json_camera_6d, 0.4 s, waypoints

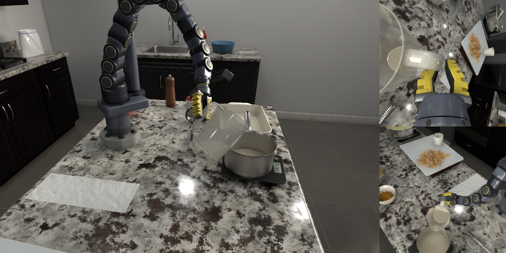R 35 -36 754, -4 90 -43, -72 -33 -61, 5. Camera 565, 0 -89 -46
{"arm": {"position": [0.035, -0.036, 0.754], "rotation": [0.695, -0.284, -0.660, -0.717, -0.329, -0.614], "gripper": 0.005}}

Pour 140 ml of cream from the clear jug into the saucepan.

{"arm": {"position": [0.036, -0.041, 0.747], "rotation": [0.683, -0.295, -0.668, -0.730, -0.313, -0.608], "gripper": 0.000}}
